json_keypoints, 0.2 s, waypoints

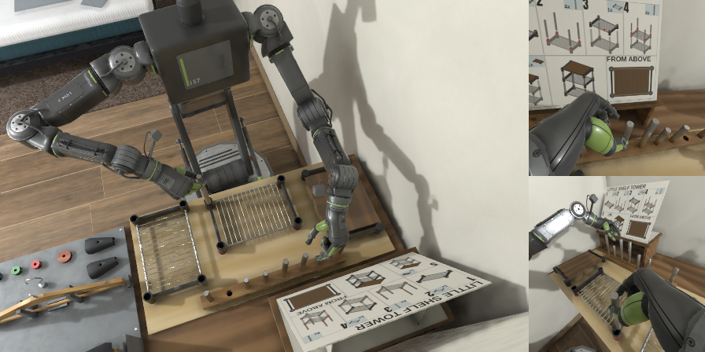R 374 -143 238, -20 61 -77, 95 31 0, 3, tips 15 35 124, 16 60 125, 7 45 63, -10 43 55, -22 42 51. L 696 86 207, 5 -63 -78, -100 -7 0, 21, tips 15 -22 124, 15 -72 126, 6 -43 74, -10 -40 66, -21 -39 59. Base. Camera 922 -155 1208, -44 18 -88, 39 92 -1
{"right": {"points": [397.1, -215.8, 330.7, 363.0, -146.6, 238.2, 384.4, -139.6, 238.2], "thumb": [15.4, 34.8, 124.0], "index": [16.2, 60.1, 125.1], "middle": [6.9, 44.6, 62.9], "ring": [-10.0, 43.2, 55.5], "little": [-21.9, 41.9, 50.7]}, "left": {"points": [690.1, 161.5, 299.9, 675.2, 84.7, 206.6, 716.3, 87.6, 206.7], "thumb": [15.0, -21.5, 124.4], "index": [15.4, -71.9, 125.7], "middle": [6.2, -43.5, 74.3], "ring": [-9.8, -40.2, 66.3], "little": [-20.9, -39.1, 59.3]}, "base": [0.0, 0.0, 0.000]}

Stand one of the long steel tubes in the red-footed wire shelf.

{"right": {"points": [390.6, -213.0, 328.7, 354.6, -144.2, 236.7, 373.8, -137.1, 236.7], "thumb": [16.8, 50.4, 118.9], "index": [18.5, 44.3, 119.1], "middle": [6.9, 44.6, 62.8], "ring": [-10.3, 42.8, 55.6], "little": [-21.6, 41.9, 50.7]}, "left": {"points": [690.2, 161.5, 299.9, 675.5, 84.7, 206.6, 716.4, 87.6, 206.8], "thumb": [15.2, -21.7, 124.5], "index": [15.3, -71.9, 125.7], "middle": [6.1, -43.2, 74.2], "ring": [-9.8, -40.2, 66.5], "little": [-21.0, -39.1, 59.6]}, "base": [0.0, 0.1, 0.000]}
